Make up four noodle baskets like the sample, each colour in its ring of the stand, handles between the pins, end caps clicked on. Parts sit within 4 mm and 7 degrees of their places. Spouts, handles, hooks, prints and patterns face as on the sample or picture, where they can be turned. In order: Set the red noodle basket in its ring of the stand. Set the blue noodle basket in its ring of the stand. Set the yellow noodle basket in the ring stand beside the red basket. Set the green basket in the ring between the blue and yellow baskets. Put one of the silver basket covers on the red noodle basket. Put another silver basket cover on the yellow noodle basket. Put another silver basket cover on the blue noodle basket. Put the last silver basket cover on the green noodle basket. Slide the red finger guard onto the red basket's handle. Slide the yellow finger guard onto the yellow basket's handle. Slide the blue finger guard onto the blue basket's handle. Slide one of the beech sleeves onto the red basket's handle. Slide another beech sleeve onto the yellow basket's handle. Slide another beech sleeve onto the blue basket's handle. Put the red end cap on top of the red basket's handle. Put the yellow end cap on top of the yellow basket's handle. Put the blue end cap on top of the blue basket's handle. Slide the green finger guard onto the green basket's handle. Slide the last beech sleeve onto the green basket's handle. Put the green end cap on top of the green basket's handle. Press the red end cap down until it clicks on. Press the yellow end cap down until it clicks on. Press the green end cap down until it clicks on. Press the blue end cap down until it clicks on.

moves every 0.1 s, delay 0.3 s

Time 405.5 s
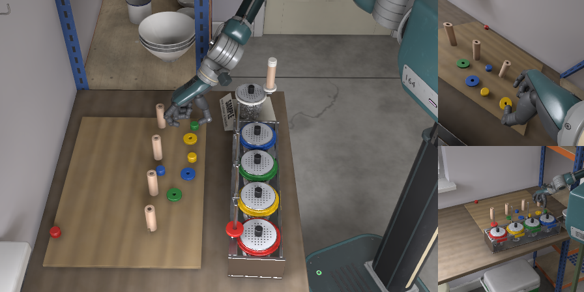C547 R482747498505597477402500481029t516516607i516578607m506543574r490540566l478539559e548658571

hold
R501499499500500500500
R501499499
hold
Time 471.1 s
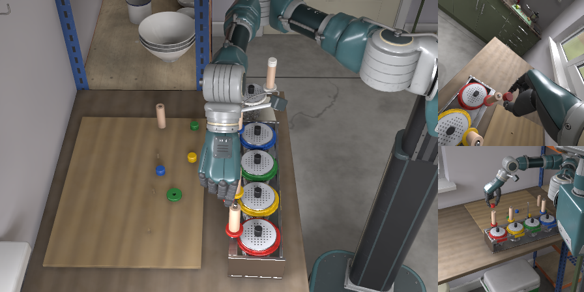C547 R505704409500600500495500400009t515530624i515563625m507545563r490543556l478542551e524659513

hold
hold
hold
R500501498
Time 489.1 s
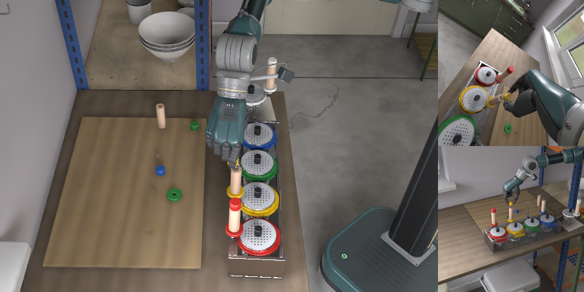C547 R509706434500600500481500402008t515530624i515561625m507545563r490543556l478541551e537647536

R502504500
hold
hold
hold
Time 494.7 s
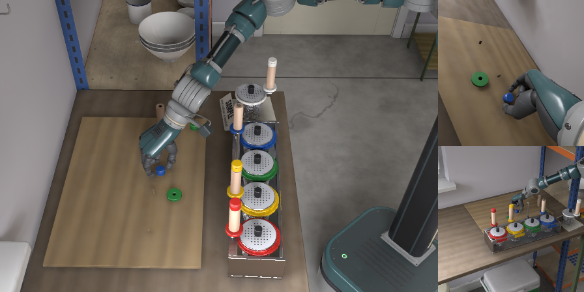C547 R464753469499600501414499449013t515526624i515566626m506543574r490541566l479539559e537665533

Rt501507497i502489496m500500498r500500498l500500499
Rt502514495i503483494m500500497r500500497l500500497
Rt501517495i502484495m500500497
R503493500m500500497r500500497l501501498
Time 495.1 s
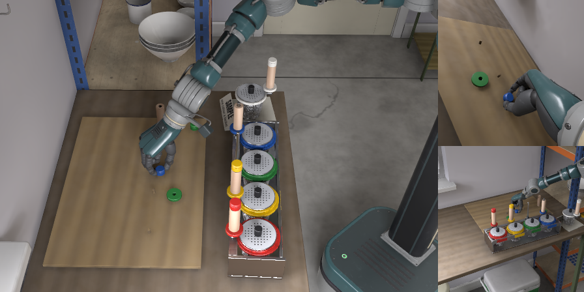C547 R464753469499600501414499449009t515528624i516562625m506543574r490541565l479539559e537665533

R504483500m500500497r500500497l501501498
R506469502500501500500m500500497l501501498
R511458505501502500500i503484494m500500497r500501497l500500498e501475518
R517451507500503500500
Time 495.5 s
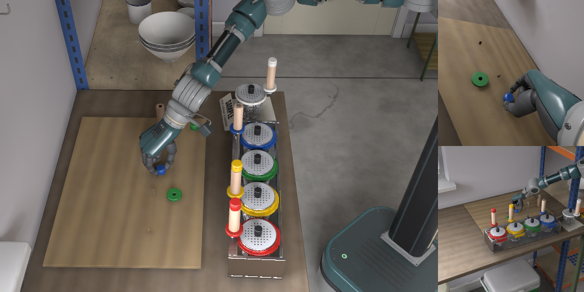C547 R464751469499600501414499449008t515529624i515561625m506544570r490541561l479540556e537664535

R523449508500504500500m500500497r500501497l500500498
R527452510500505499500
R530454512500506499500m500500497r500501498l500501498
R534457513500506499500
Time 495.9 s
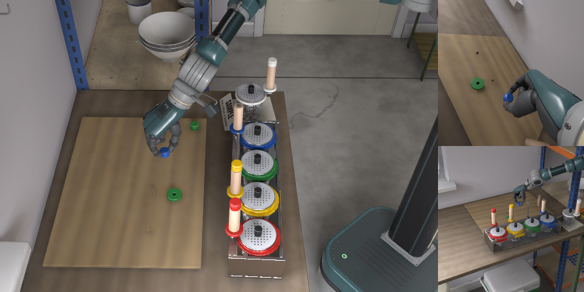C547 R470733471499600501412499452008t515529624i516561625m506544567r490542558l479540553e538654545

R537459514500507500500
R539463516501508500500i502485495m500501498r500501499e513492528
R541466517501508499500e514493527
R543471517500508499500e514497525
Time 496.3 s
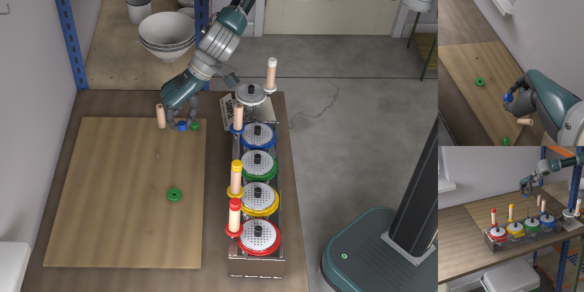C547 R481718475499600500409499459008t515529624i516561625m506544564r490542557l478541551e542649555

R546477518500509499500e515500526
R544486518500509499500e513505521
R540498516501508499500e511506518
R530505512501506499500
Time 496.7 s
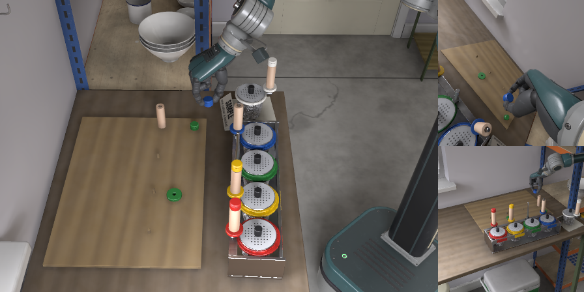C547 R499704483499600500404499471008t515529624i516561625m506545562r490543556l478541551e549647569

R520506507
R511503503500502499500
hold
hold
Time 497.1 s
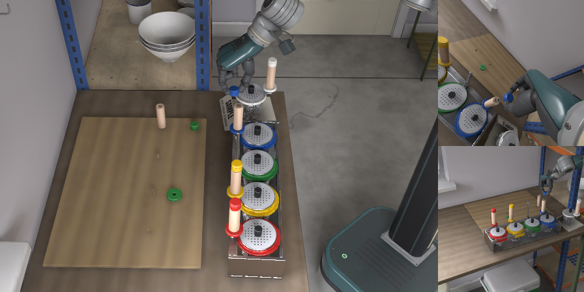C547 R511704488499600500402499479008t515529624i516561625m506545562r490543556l478541551e553649575

hold
hold
hold
hold
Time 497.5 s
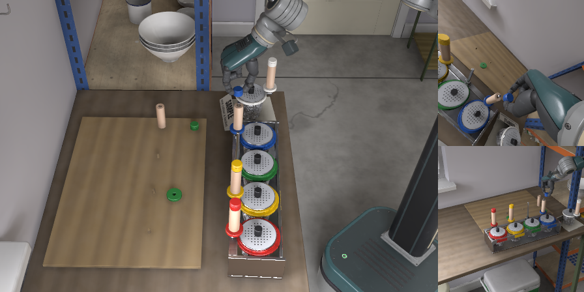C547 R512704488500600500402500481008t515529624i516561625m506545562r490543556l478541551e553649575

R501500500
hold
hold
hold
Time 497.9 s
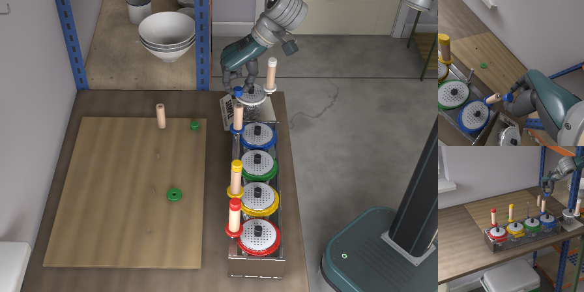C547 R512704488500600500402500480008t515529624i516561625m506545562r490543556l478541551e553649575

R502503494
R503506488500500501500
R503508488
R503508493
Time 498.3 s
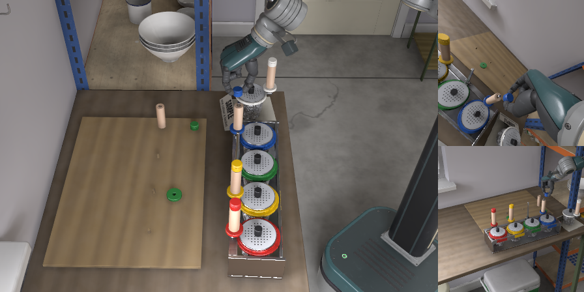C547 R512705488500600500402500480008t515529624i516561625m506545562r490543556l478541551e553649574

R502507498
R502506500
hold
hold
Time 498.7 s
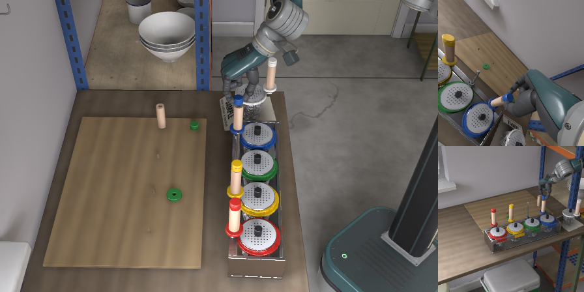C547 R512708484499600500402499480008t515529624i516561625m506545562r490543556l478541551e550649571

hold
hold
Rt502516495
hold
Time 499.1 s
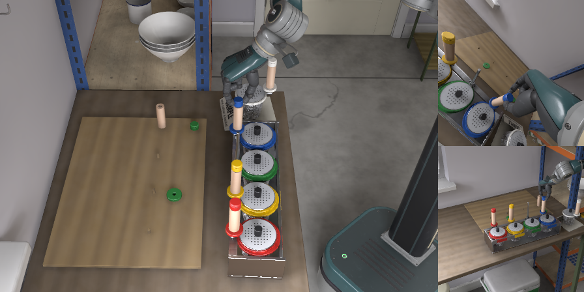C547 R512709484499600500402499480008t515529624i516561625m506545562r490543556l478541551e550649571

hold
R502500500t501508498i501492498
Rt499500500i500499500
R501501500t500499500i500501500
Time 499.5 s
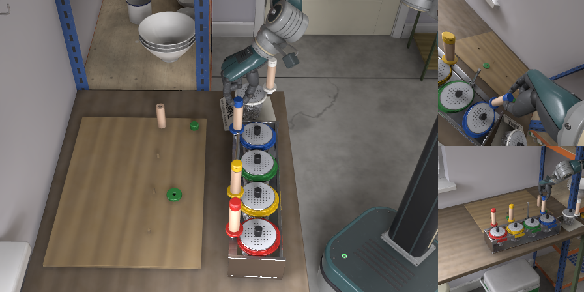C547 R512709484499600500402499480008t515530624i516561625m506545562r490543556l478541551e550649571

R501501500t500498500i500501500
Rt500498500i500502500
R502499500t500498500i500503500
Rt500493500i500508500m500499504r500498504l500499501
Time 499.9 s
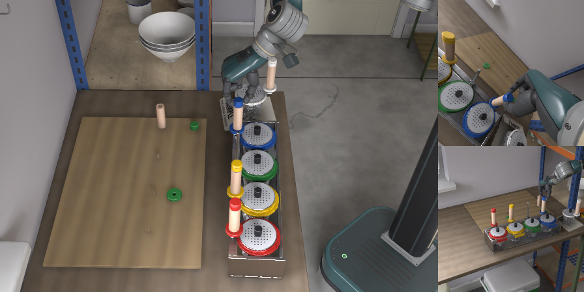C547 R512710484499600500402499480011t515527624i516563626m506545562r490543556l478541551e550649571

R502496499t500495500r500499503l501498505
R502489499t500497500m500498508r500498507l500499504
R501481499m500499507
R499479498m500500506r500500504l500500502
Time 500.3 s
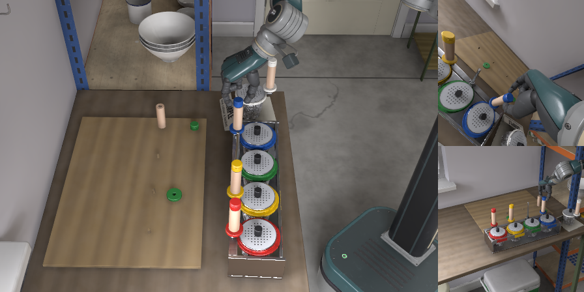C547 R512709484499600500402499480020t515522624i516570626m506544565r490542559l478540553e550649571

R496482496m500501504r500500502
R492488491r500500502
R488491487l500500502
R489494488
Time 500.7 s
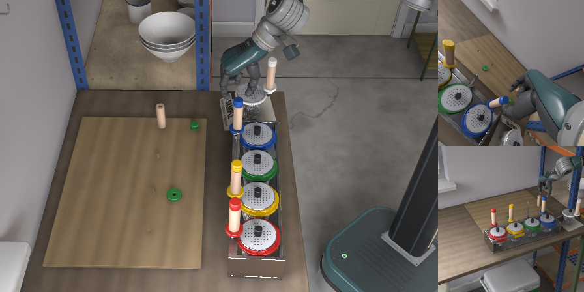C547 R511702483499600500402499480021t515521624i516572626m506543573r490541564l478540557e550648571

R493496492r500500501
R498498497500500500500l501500501
hold
hold
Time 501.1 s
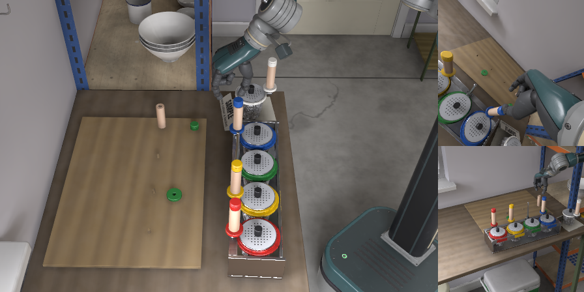C547 R507700479500600500402500480021t515522624i516572626m506544574r490541566l478540558e548646566

Rl500499501
hold
Rt500499501i499502500
Rt500492502i499510501
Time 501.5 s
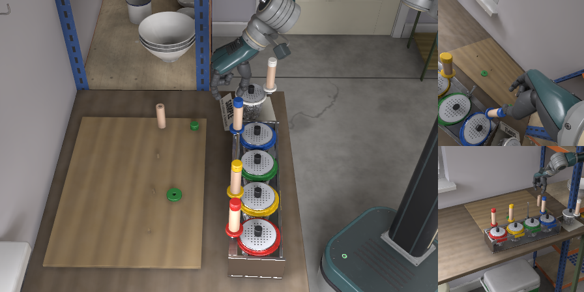C547 R506700479500600500402500480021t515522624i516572626m506544574r490541566l479540559e548646566

Rt500481502i499522501
Rt500473499i500526499
Rt501475497i501522497
Rt500485497i501512497
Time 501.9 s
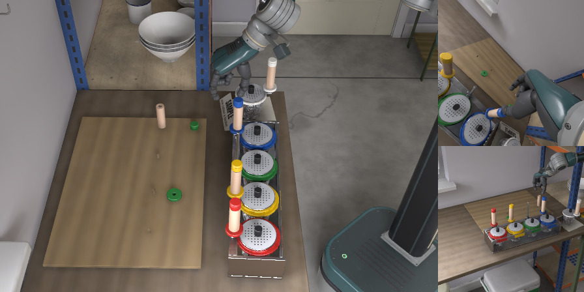C547 R506700479500600500402500480036t515512626i514583627m506544574r490541566l479539560e548646566

hold
hold
hold
R495502495499496499500t500506501i500494501e500497499
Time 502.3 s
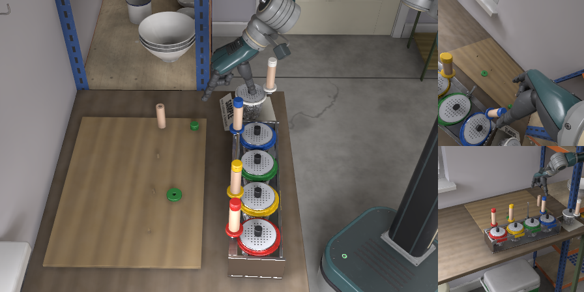C547 R506700479500600500402500480070t515489623i515605624m506544574r490541566l479539560e548646566

R487506488497492499500t500511501i500489501
R477513481495488499500t500512501i500489501
R472520476494485498500t500511498i500488494
R468527474494483498500t500511492i500487487
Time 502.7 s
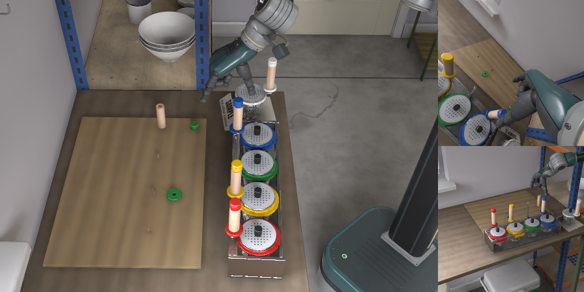C547 R505700478501600499403500477065t515492624i515601625m506544574r490541566l479539560e547645566

R468532473493482497500t500513484i500488483
R468536473493482497500t501510485i500497492
R469538473493482497500t500504491i500498495e487512467
R470541474494483497500t499501499i500498500e487520462
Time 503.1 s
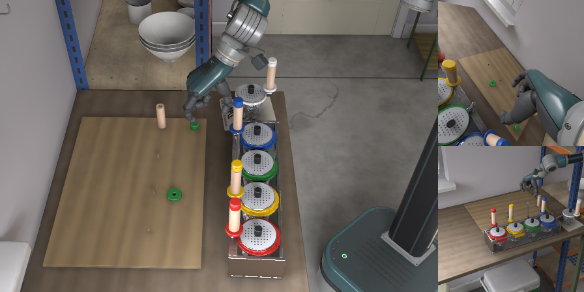C547 R492711467506599491411501454036t516511616i515580612m506544574r490541566l479539560e543648558

R472543476494485497500t500504500i501494498m500500498r500500498l500501498
R476547479495487497500t500501500i500499500m499500500r499500500l500501500
R480549483496489498500t500504499i500497499m500500499r500500499l500500499
R488548489497493499500t500498499i500502500m500500501r500500501l501500501
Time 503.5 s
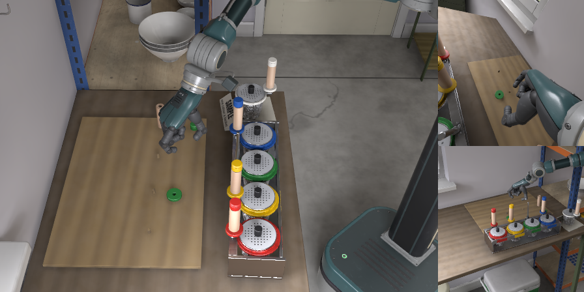C547 R479727457514598486424501435029t515516609i516577609m506544574r490541566l478539559e538655543

R495543494498496500500i500502499
R500530498
R502518499
hold
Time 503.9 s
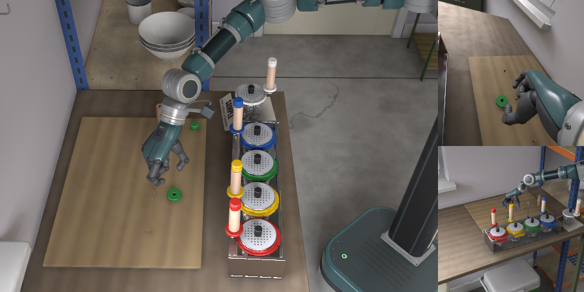C547 R473746452518597484432501427028t516517607i516577608m506544574r490540566l479539559e538672530

R502501499
hold
hold
hold
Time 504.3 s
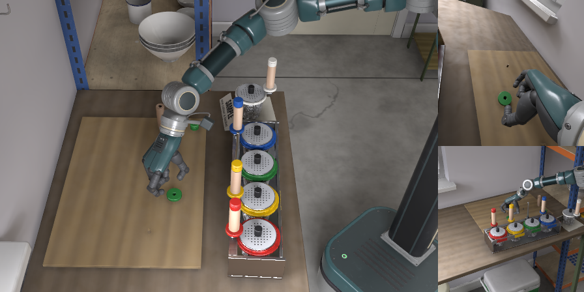C547 R473751452518597484432500426030t516516607i516578607m506544574r490541566l479539560e538675528

hold
hold
R503498500
hold
